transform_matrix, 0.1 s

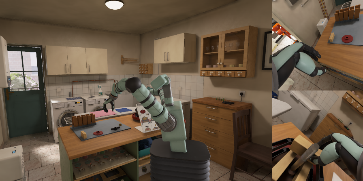R 373 -753 1034, 8 -20 -98, -60 -79 11, 21, tips 12 23 104, 17 56 105, 4 57 105. L 497 73 1169, -7 -27 -96, -98 -15 11, 30, tips 12 -18 104, 18 -60 105, 3 -61 105. Base. Camera 11 1217 1474, 23 -96 -12, -97 -23 -1
right matrix: 0.796 -0.600 0.083 0.373 -0.577 -0.793 -0.195 -0.753 0.183 0.108 -0.977 1.034; gripper: 0.021; thumb: 0.012 0.023 0.104; index: 0.017 0.056 0.105; middle: 0.004 0.057 0.105
left matrix: 0.171 -0.983 -0.072 0.497 -0.952 -0.146 -0.269 0.073 0.254 0.115 -0.960 1.169; gripper: 0.030; thumb: 0.012 -0.018 0.104; index: 0.018 -0.060 0.105; middle: 0.003 -0.061 0.105
base: 0.000 0.000 0.000

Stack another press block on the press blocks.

right matrix: 0.785 -0.614 0.083 0.372 -0.593 -0.783 -0.185 -0.754 0.179 0.096 -0.979 1.022; gripper: 0.007; thumb: 0.014 0.037 0.100; index: 0.017 0.046 0.102; middle: 0.004 0.053 0.103
left matrix: 0.171 -0.983 -0.073 0.497 -0.952 -0.146 -0.270 0.073 0.255 0.116 -0.960 1.169; thumb: 0.012 -0.019 0.104
